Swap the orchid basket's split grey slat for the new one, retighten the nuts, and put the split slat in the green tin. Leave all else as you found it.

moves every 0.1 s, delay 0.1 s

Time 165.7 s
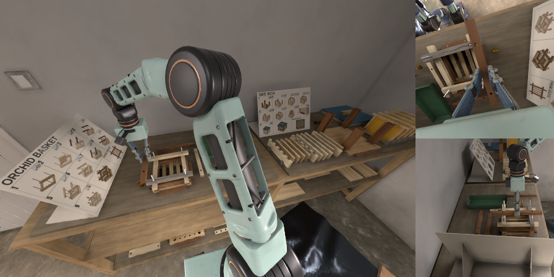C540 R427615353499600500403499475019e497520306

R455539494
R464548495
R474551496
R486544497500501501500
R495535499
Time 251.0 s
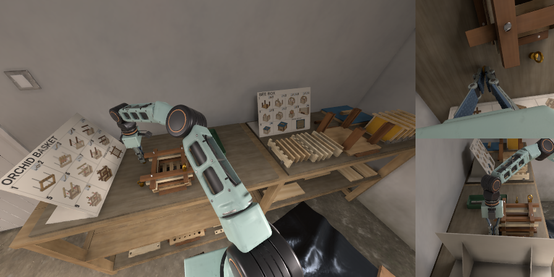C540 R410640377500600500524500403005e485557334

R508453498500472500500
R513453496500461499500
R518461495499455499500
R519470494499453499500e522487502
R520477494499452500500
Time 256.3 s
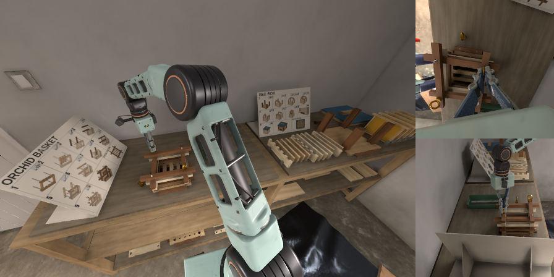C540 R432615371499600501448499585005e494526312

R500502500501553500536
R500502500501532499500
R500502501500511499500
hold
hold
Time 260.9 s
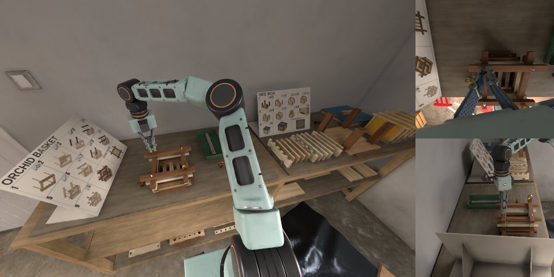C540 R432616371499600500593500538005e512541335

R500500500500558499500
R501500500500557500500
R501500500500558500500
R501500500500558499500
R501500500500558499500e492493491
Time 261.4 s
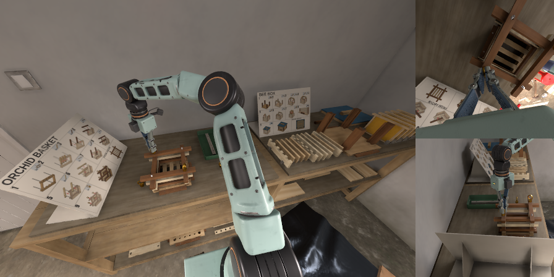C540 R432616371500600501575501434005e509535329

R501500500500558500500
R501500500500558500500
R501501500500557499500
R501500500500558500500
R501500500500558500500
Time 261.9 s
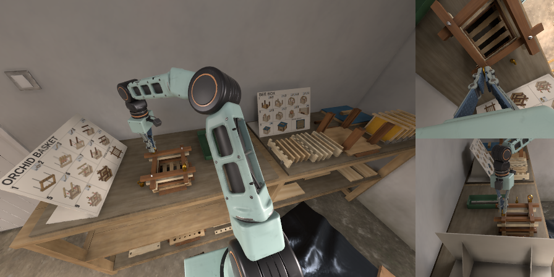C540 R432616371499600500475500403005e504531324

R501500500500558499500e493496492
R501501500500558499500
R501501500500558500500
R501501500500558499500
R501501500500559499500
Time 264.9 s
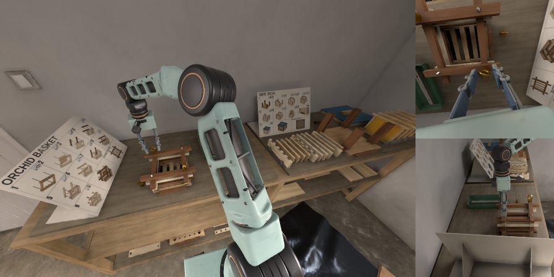C540 R432616371500600500412500452042e500528318

R499501499500442500500
R500500500500442500500
R501500500500442499500e509509512
R500500500500442499500
R499500501499443500500
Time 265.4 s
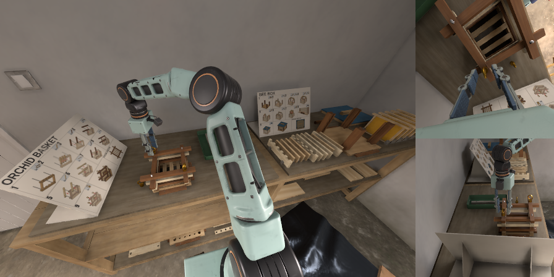C540 R432616371500600501504501400042e505531324

R500500500499442500500
R500501500500442500500
R500501499500442500500
R500500499500442500500e508511513
R500500500500442500500
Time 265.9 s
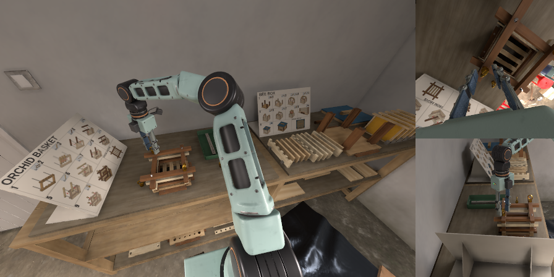C540 R432616371500600501591500458042e509535329

R500500500500442500500
R499500500500443500500
R500500500499443500500
R500500501500446500460e505514511
R500500500500467500460
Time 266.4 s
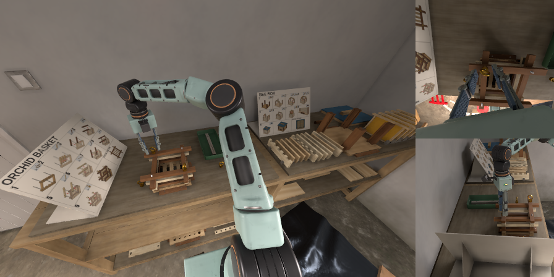C540 R432616371500600500579500562042e512542335

R500501499500488500460
R500500500
hold
hold
hold
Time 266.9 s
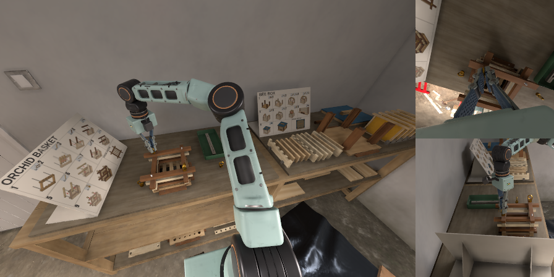C540 R432616371500600501565500576006e513544337

hold
hold
hold
R500500500500524500500
R500500500500549500500
R500500500500557500500
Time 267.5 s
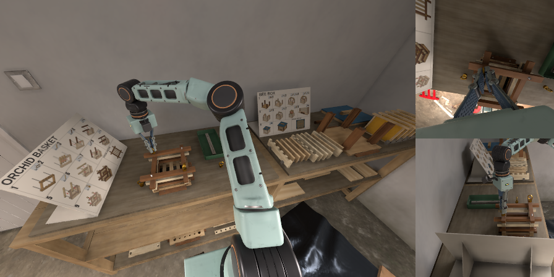C540 R432616371500600501582500557005e513543336

R500500500500558500500
R500500500500558499500e494491491
R500500500500558499500
R501500500500557500500
R501500500500558500500
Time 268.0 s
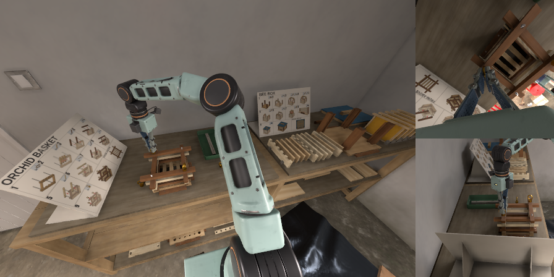C540 R432616371500600501588501452005e510537331

R501500500500558500500
R501500500500558500500e493493491
R501500500500557500500
R501500500500557500500
R501500500500558500500
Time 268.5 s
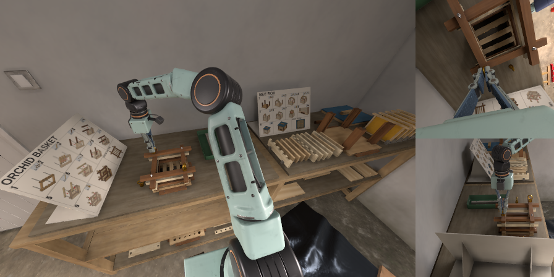C540 R432616371500600501497501400005e506532325

R501500500500558500500
R501500500500558500500
R501500500500557500500e493495492
R501500500500558499500
R501500500500558499500
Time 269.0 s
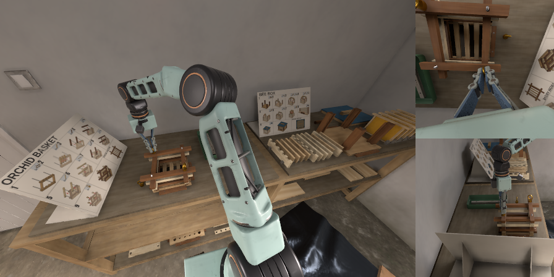C540 R432616371499600500409500459005e501528319

R501500500500557500500
R501500500501557500500
R501500500501558499500e492498493
R501500500500558499500
R501500500501558500500
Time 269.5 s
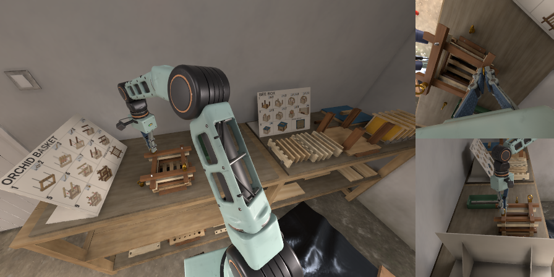C540 R432616371500600500422500563005e496527314

R501500500501558500500
R501500500501557499500
R501500500500554499536
R501500500500533499500
R500500500501511499500
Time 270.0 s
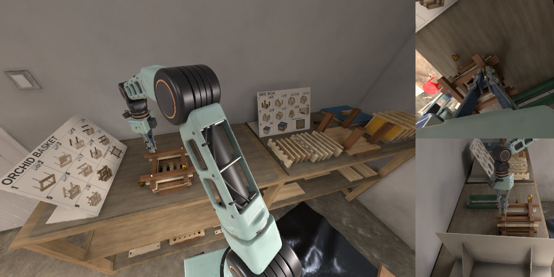C540 R432616371500600500514500599011e491525310

hold
hold
hold
R500500500500495500500
R500500500500475500500
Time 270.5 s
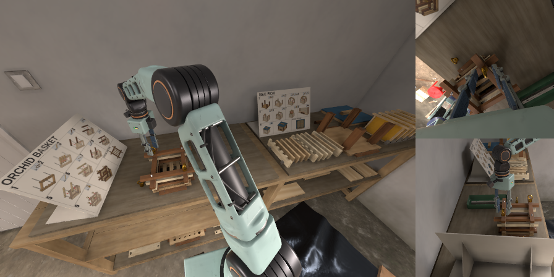C540 R432616371500600501517499599042e490525309

R500500500499454500500
R500500500499444500500
R500501500500442500500e511502511
R500500500500441500500
R500500501499441500500
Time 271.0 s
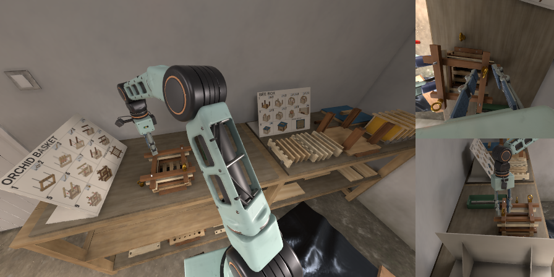C540 R432616371500600501432499574042e494526312

R499500500499443500500
R500500500500443500500
R500500500500442500500
R500500500499442500500
R500500500499442500500
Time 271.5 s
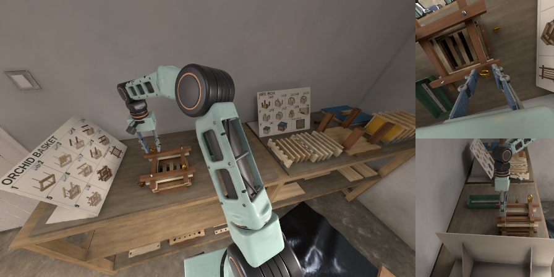C540 R432616371500600501404500472042e499527317

R500500500500443500500e510506512
R500501499500442500500
R500500500500442500500
R500500500500443500500
R500500500500443500500
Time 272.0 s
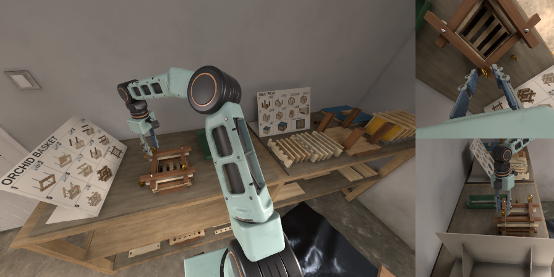C540 R432616371500600501482501402042e504530323

R500500500500443499500
R499500500500443499500e508511513
R499500500499443500500
R500501500499442500500
R500500499500442500500
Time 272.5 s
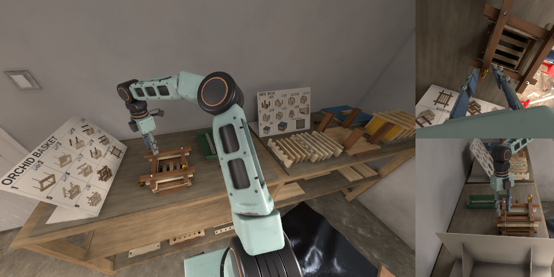C540 R432616371500600500579500439042e508535329

R500500500500441500500
R500501500500443500500
R500500500500443500500e507512511
R500500500500443500500
R500500501500447500460
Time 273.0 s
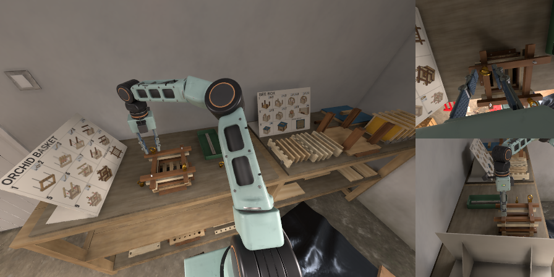C540 R432616371500600501589500545042e512541334

R500500500500467500460
R500500500500488500460
hold
hold
hold
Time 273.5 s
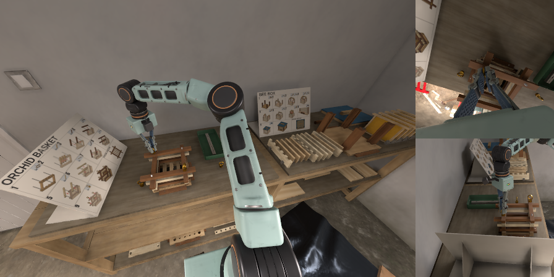C540 R432616371500600501564500577006e513544337

hold
hold
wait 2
R500500499500525500500
R500500499500550500500e496492493
R500500499500557500500
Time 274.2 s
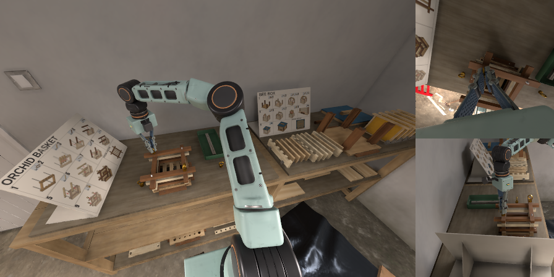C540 R432616371500600501576500565005e513543336

R500500500500558500500
R500500500500558500500
R500500500500558500500
R500500500500558500500e493491491
R500500500500557500500
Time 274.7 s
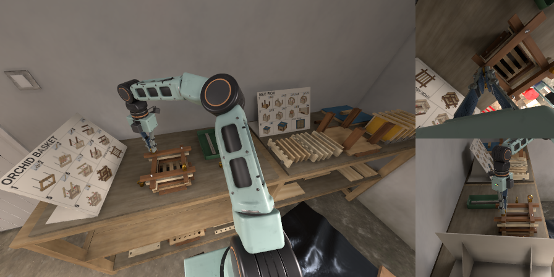C540 R432616371499600501593501462005e509536330

R500500500500558500500
R500500500500558500500
R500500500500558500500
R500500500500558500500e493494492
R500500500500558500500
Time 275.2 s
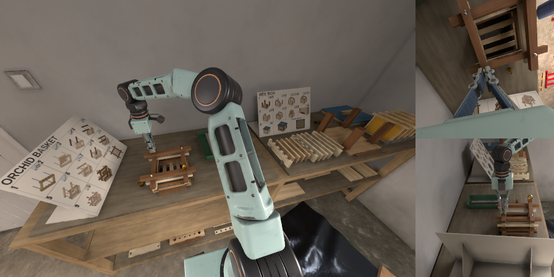C540 R432616371500600501508501400005e505531324

R500500500500558500500
R500500500500557500500
R501500501500558500500
R501500501501558500500
R501500501501558500500
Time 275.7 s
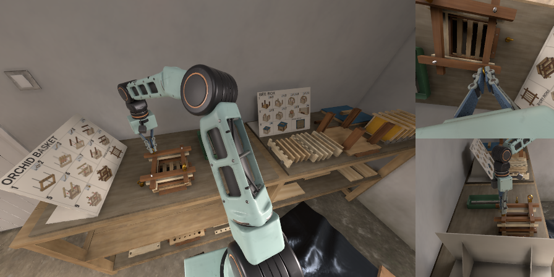C540 R432616371499600500414500448005e501528319

R501500500500558500500e493497493
R501500500501558499500
R501500500501558499500
R501500500501558500500
R501500501501558500500
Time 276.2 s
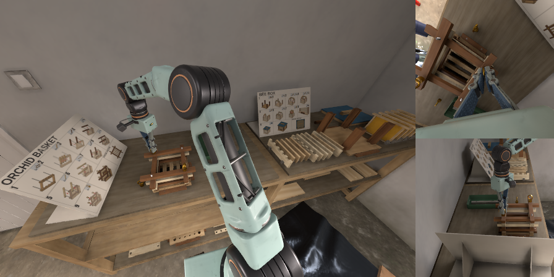C540 R432616371500600500416500554005e496526314

R501500501501558499500
R501500500501558499500e493498494
R501500500501554500536
R502500500500534500500
R501500500
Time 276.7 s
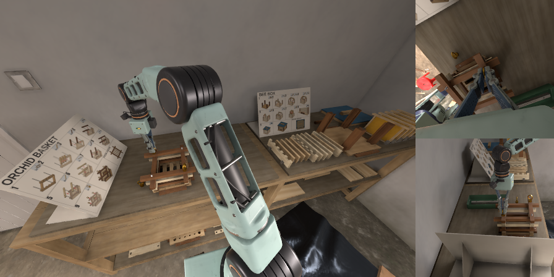C540 R432617371499600501508499600007e492525310

R499501500500501499500
hold
R500500500
R501499500500496500500
R500500500500476500500
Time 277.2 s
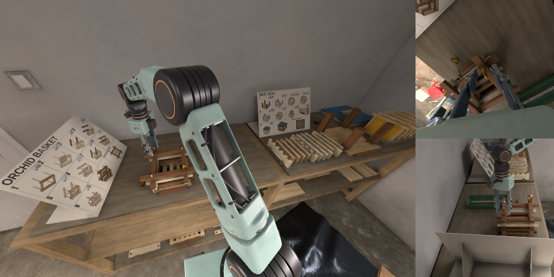C540 R432617371500600500518500598042e491526310

R500500500500454500500
R500500500500444500500
R500500500500442500500
R500501500499442500500
R500501500499443500500
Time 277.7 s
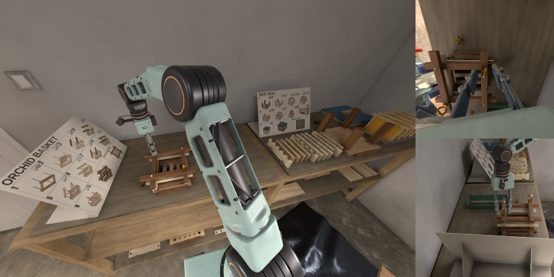C540 R432617371500600501442499582042e494526312

R500500500500443500500
R500500500500443500500
R500500500499444500500e510506511
R500501500499444499500
R500500500500444500500
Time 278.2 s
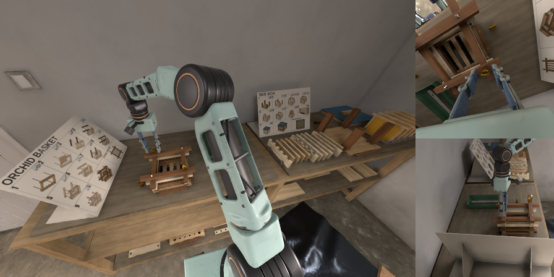C540 R432617371500600501401500486042e499528317

R499500500500448500460
R500500500500468500460
R500500500500489500460
hold
hold
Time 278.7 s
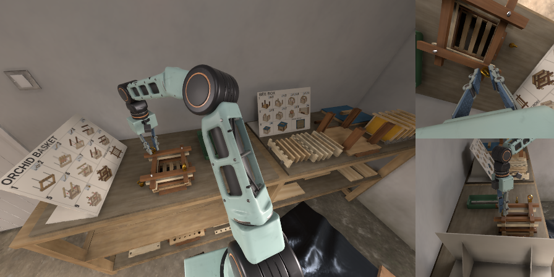C540 R432617371500600501436500424019e502529320

hold
R500499501500500500500
hold
hold
hold
R500499501500519500500
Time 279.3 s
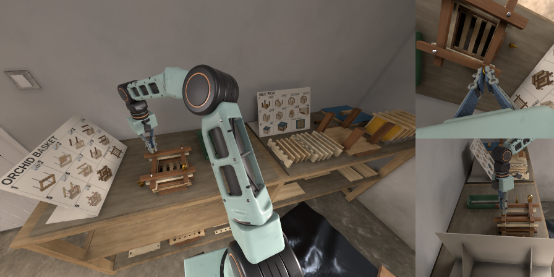C540 R432617371500600501436500424005e502529321

R500499501500537500500
R501499501500543500500e496497495
R501499501500544500500
R501500501501544500500
R501500501501542500500
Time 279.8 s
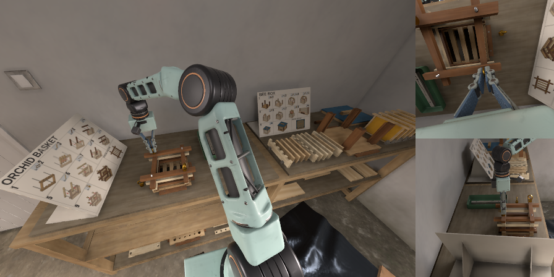C540 R432617371499600500404499472005e500528318

R501500501500527500500
hold
hold
R501500501500503499524
hold
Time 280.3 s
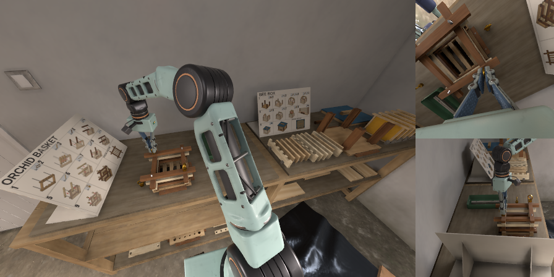C540 R432617371499600500400499510005e498527316

R501500501
hold
hold
hold
hold
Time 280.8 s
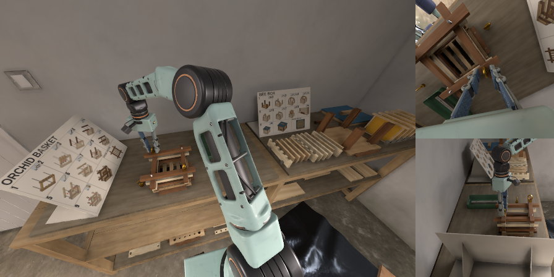C540 R432617371500600500401500512030e498527316

hold
R500490500
R500480500
R500474499500496500500
R498474497500490500500
R494478489500473500500
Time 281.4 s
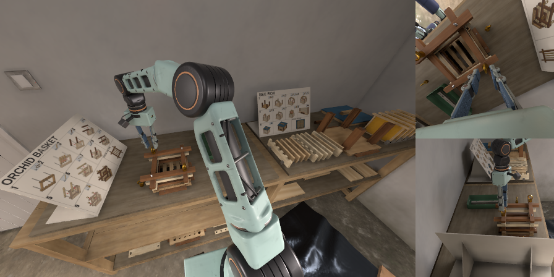C540 R432608371500600500400500508030e498526315

R490486480500456500500
R487498473500448500500e506497499
R485507471500446500500
R485516470500446500500
R484524468500447500500
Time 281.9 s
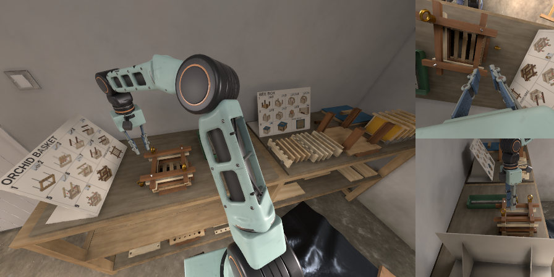C540 R426605358499600501430500428030e501524313

R485536469499448499500
R487545473499451499500
R490549481499460500500
R494546487500471501500e496516517
R497534494500483501500e498512514
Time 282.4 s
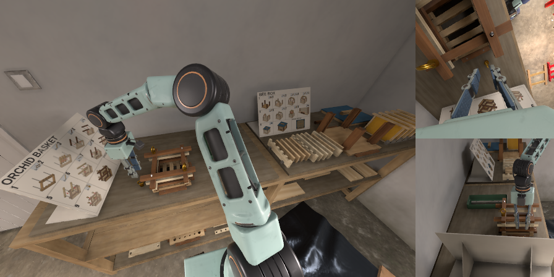C540 R419628344500600501511501401030e498528318

R500522498500491501500
R500510499
hold
R500500500500500500500
hold
hold
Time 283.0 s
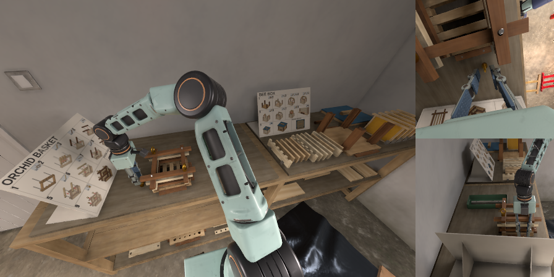C540 R418637343500600501524501403030e497533322

hold
R500508501
R500517501
R501520500
R501515500
R500508500
